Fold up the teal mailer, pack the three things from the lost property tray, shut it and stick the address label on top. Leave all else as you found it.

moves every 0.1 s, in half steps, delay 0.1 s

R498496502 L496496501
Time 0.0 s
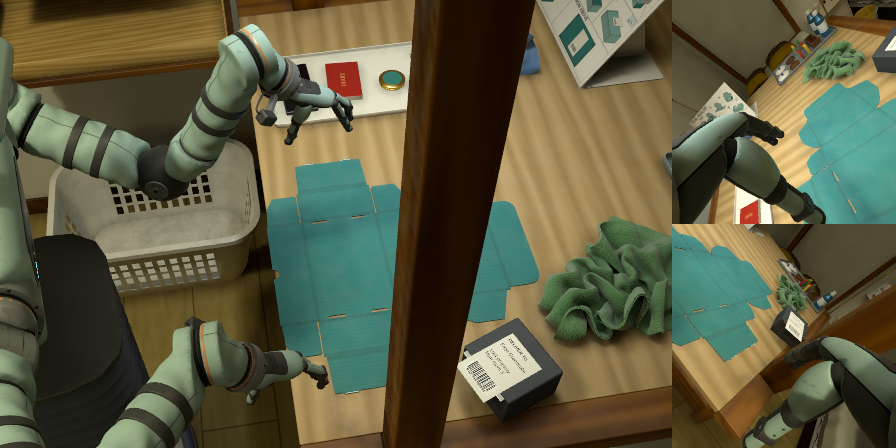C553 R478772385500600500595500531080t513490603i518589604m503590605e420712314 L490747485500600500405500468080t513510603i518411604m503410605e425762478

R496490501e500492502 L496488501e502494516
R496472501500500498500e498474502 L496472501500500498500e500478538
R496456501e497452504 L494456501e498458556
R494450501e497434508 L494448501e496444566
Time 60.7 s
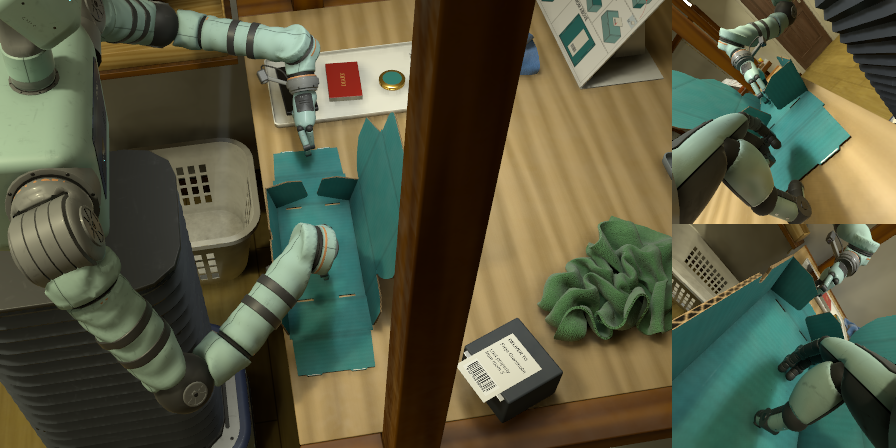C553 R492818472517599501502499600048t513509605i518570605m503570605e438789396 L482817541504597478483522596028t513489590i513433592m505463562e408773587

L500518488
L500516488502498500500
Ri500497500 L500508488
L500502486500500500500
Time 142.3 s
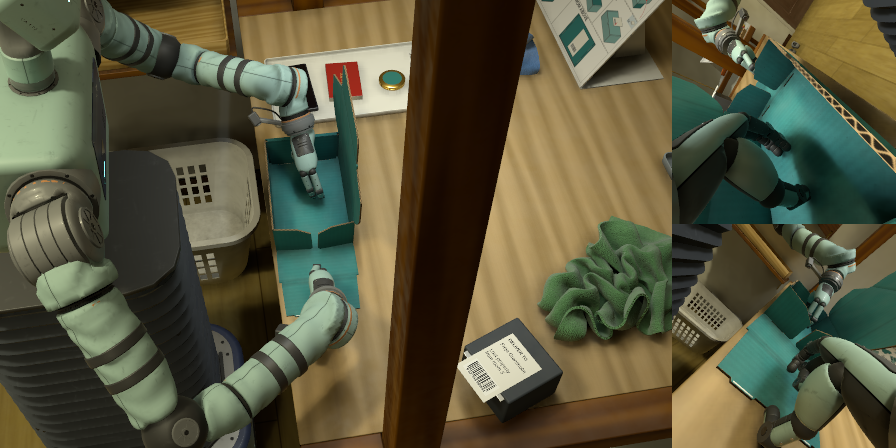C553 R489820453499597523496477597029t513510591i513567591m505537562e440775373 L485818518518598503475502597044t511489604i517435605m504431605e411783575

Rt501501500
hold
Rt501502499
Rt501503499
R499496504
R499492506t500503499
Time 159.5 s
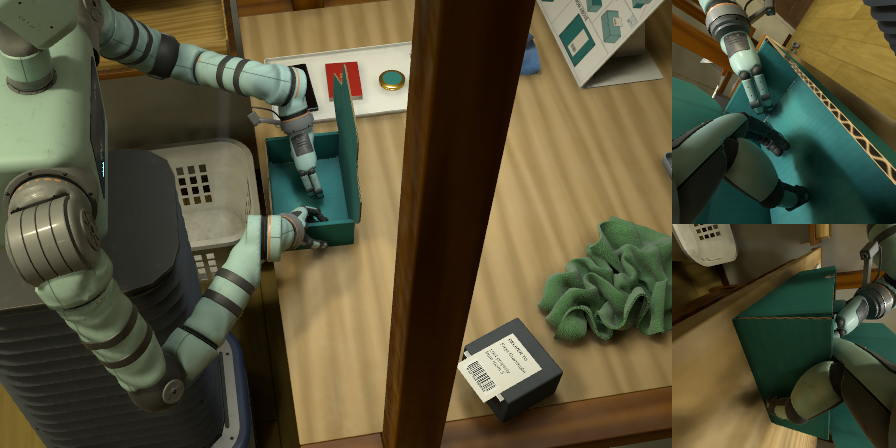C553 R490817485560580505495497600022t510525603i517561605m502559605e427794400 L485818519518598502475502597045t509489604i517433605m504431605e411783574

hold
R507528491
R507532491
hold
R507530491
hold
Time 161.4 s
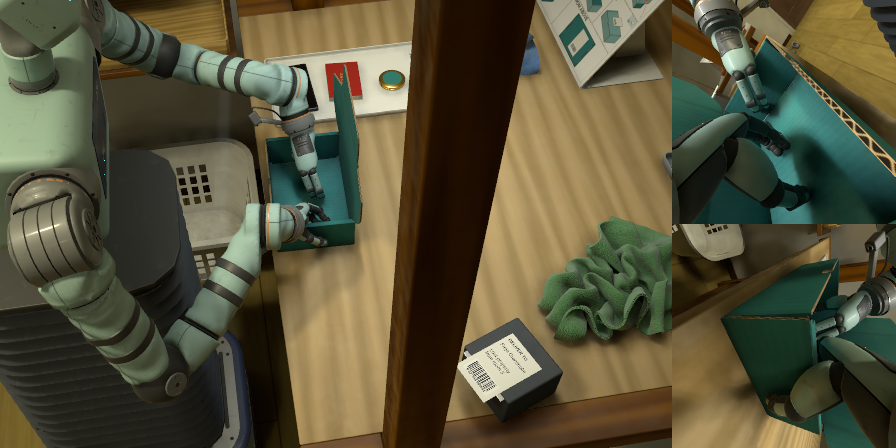C553 R490815484560580497499504600019t512527603i518559605m503558606e427795404 L485818519518598502475502597045t510489604i517432605m504431605e411783574

R501520496
R503526496
R503532496t503506499
R503534496
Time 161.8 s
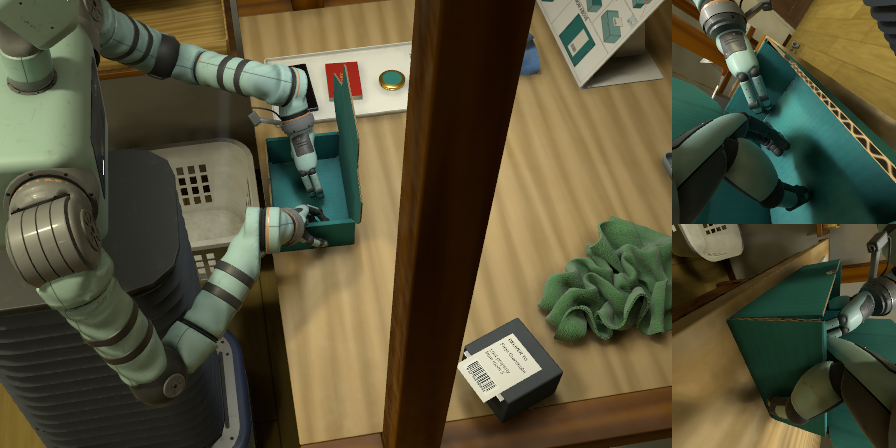C553 R490817484560580499499502600020t510527603i517560605m502559605e427795403 L485818519518598502475502597045t509489604i517432605m504431605e411783574

R503534494
hold
R505532495
hold
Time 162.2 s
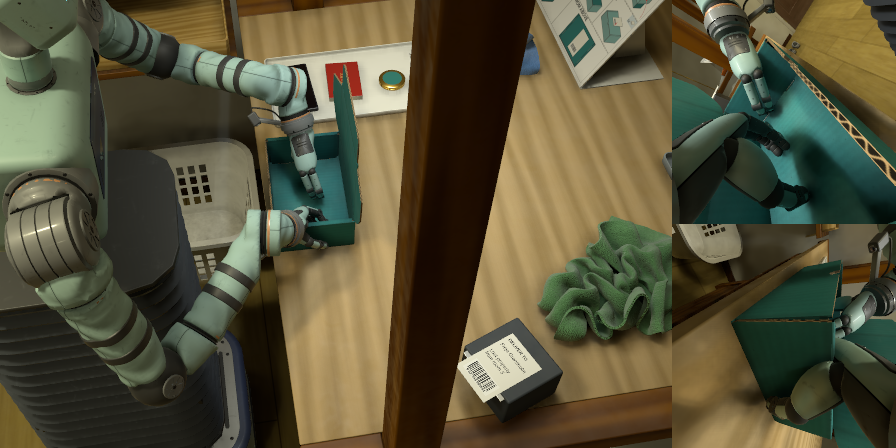C553 R490818484559580500498501600020t510526603i516559605m502559605e427795403 L485818519518598502475502597045t509489604i517432605m504431605e411783574

hold
hold
R505530495
hold
hold
R505528495
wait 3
R505514495494502497500
R505500495
R505486495496502497500
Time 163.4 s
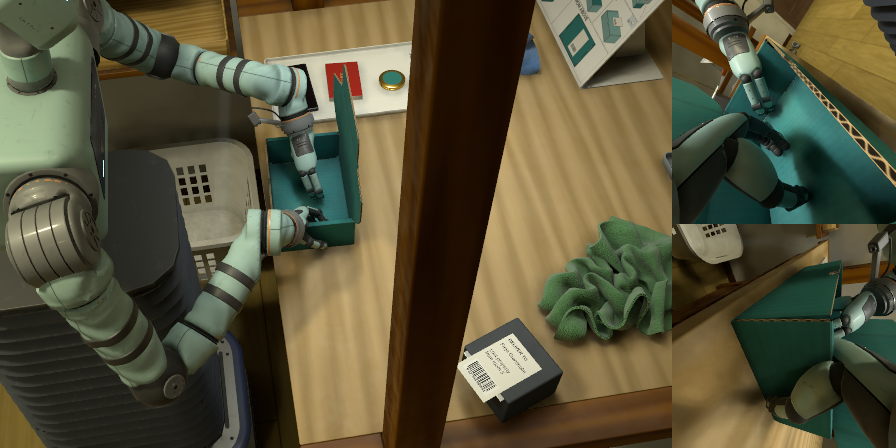C553 R490817484559580500498502600020t511526603i517560605m503559605e427795403 L485818519518598502475503597045t509489604i517432605m504431605e411783574

R503476494498502498500
R502478498
R500490500t499506498i499493498m501492498
R500496500500500500500
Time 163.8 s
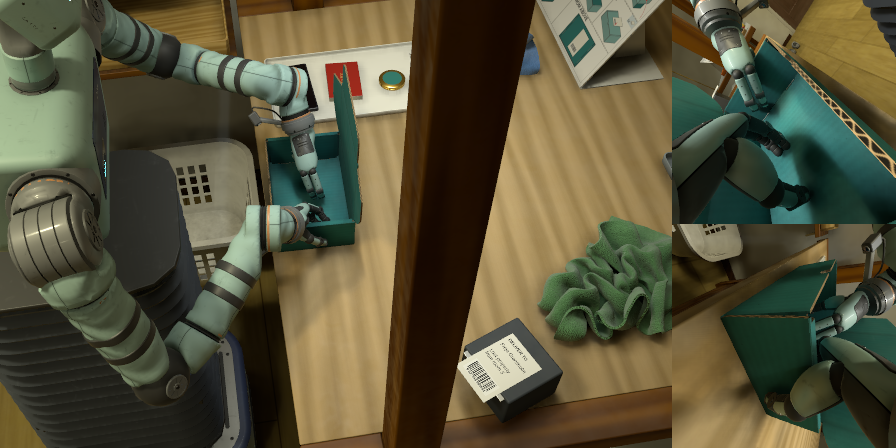C553 R491814484560580499499503600017t514528603i518558605m503557605e428795403 L485818519518598502475502597045t510489604i517432605m504431605e411783575

Rt498507498
R500504498i500495499m500494498
R500512498
R500516498
R500522498
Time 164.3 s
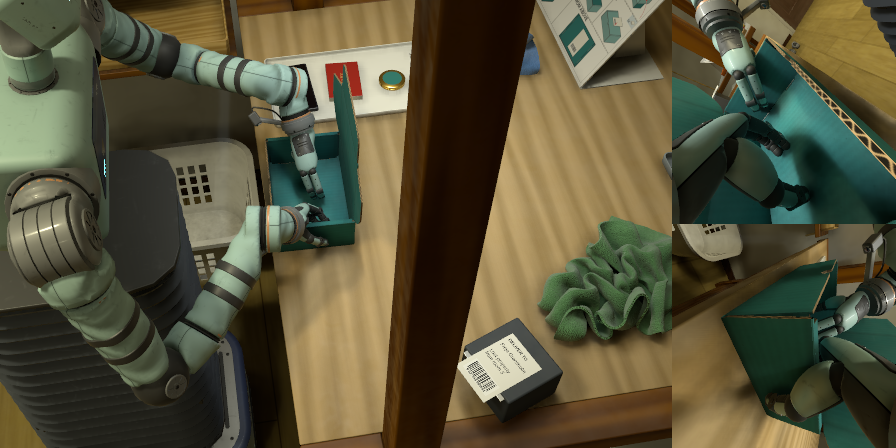C553 R491815484561580499499502600016t512528603i517557604m504556605e427795403 L485818519518598502475502597045t510489604i517432605m504431605e411783574

R502528498
R503530496
R503532496t504508498i500494499
R503534496
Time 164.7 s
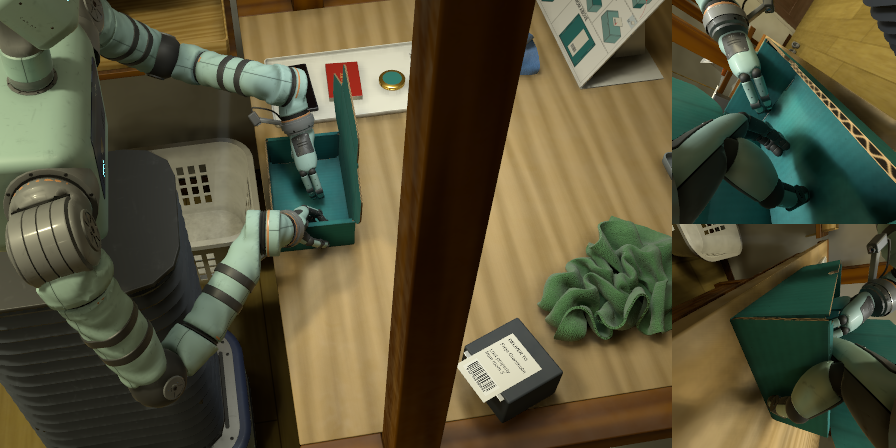C553 R490817484561580500498501600017t509527603i517558604m503557605e427794402 L485818519518598502475502597045t509489604i517432605m504431605e411783574

hold
R505532495
hold
hold
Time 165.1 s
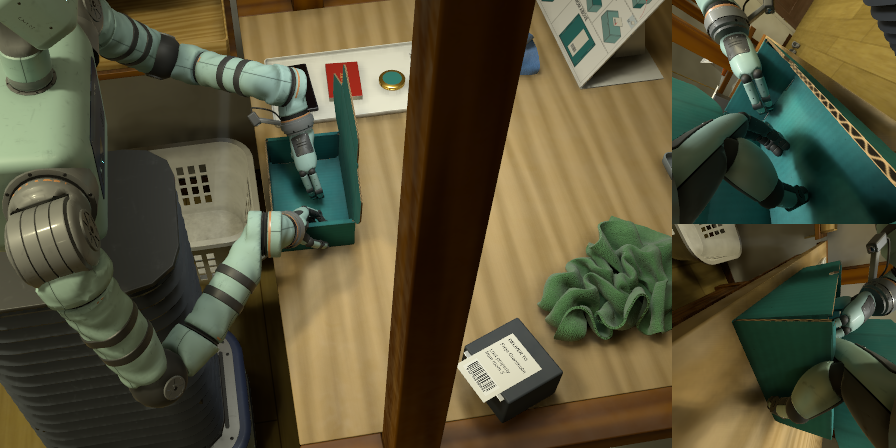C553 R490818484559581501498501600018t509527603i516557604m503557605e427794402 L485818519519598502475503597045t509489604i517432605m504431605e411783574

hold
R505530495
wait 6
R505514495499500496500
R505500495501498496500e493502495
R505488495503498496500
R503476494503496496500
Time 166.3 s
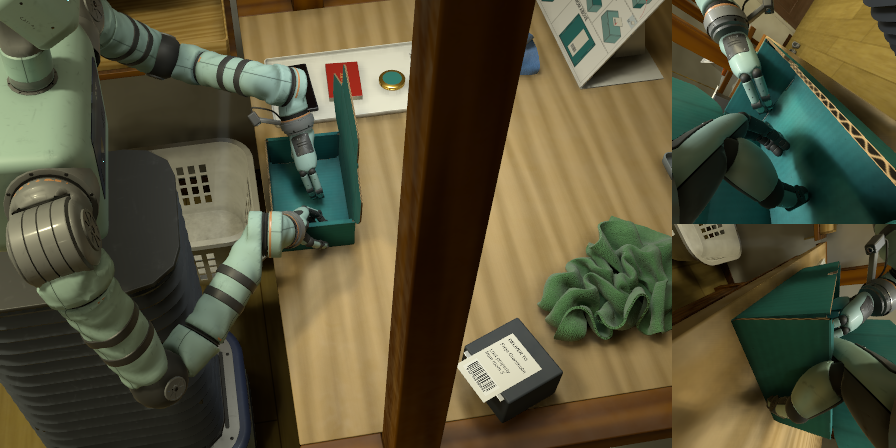C553 R490817484559580502497500600018t511527603i517558605m504557605e427795401 L485818519518598502475503597045t509489604i517432605m504431605e411783575

R501478496
Rt499507498i500493499m500493498
R500494500502500500500m500493498
R500496500
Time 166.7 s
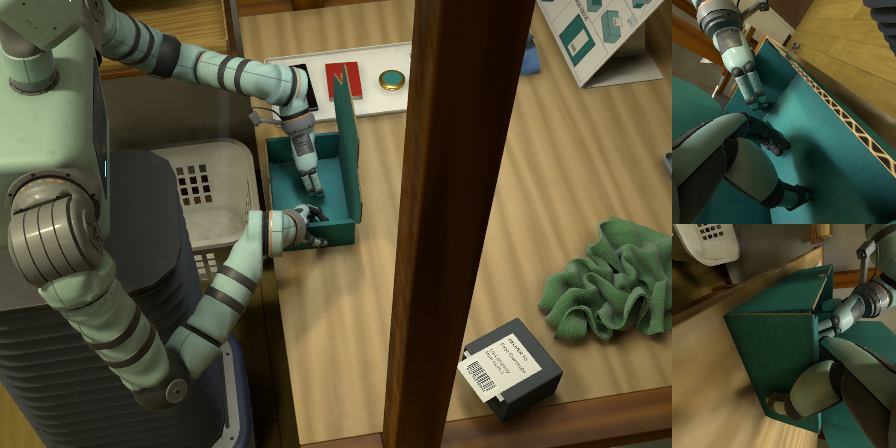C553 R491814483560580503495499600015t513528603i517557605m504556606e428794400 L485818519518598502475502597045t510489604i517432605m504431605e411783575

R500502498t498508497
R500510498
R500514498
R500520498
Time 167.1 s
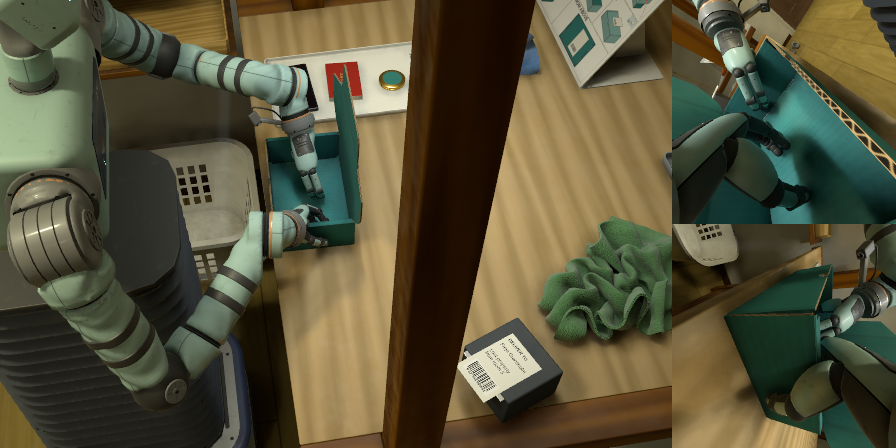C553 R490815484560580504495498600015t512528603i517556605m503555605e428794400 L485818519518598502475502597045t510489604i517432605m504431605e411783575

R503524496
R503526496
R503530496t505508498
R505534497
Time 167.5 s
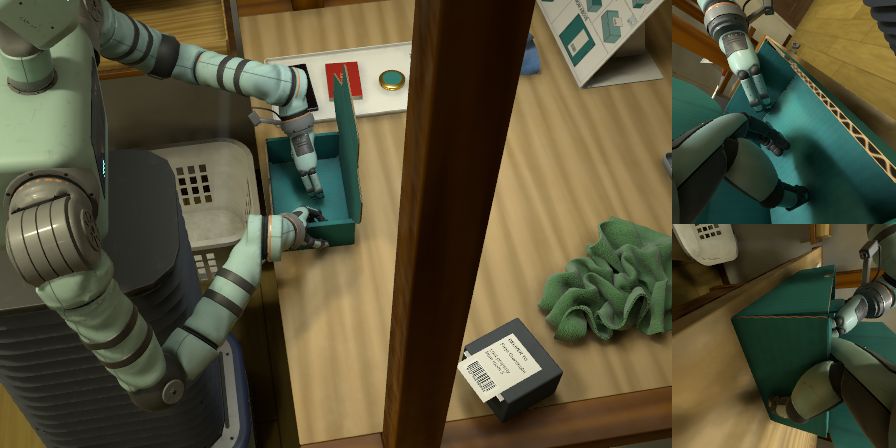C553 R490817484561579505495497600016t508527603i517556605m503555605e427794400 L485818519518598502475502597045t509489604i517432605m504431605e411783574

R505532495
hold
hold
hold
